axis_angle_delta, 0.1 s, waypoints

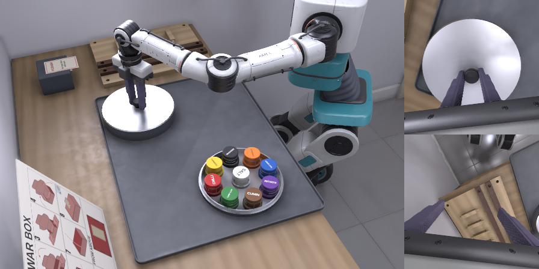R 514 -107 253, 0 0 -100, 0 100 0, 128. L 591 361 61, 0 0 -100, -92 40 0, 33. Base. Camera 100 1378 983, 19 -69 -69, -97 -25 -1

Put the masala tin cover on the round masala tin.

right position: 0.0 0.0 0.0
left position: -0.5 0.3 3.0; rotation: -0.92 -0.38 -0.05 0.2; gripper: 0.0
base: 0.0 0.0 0.0
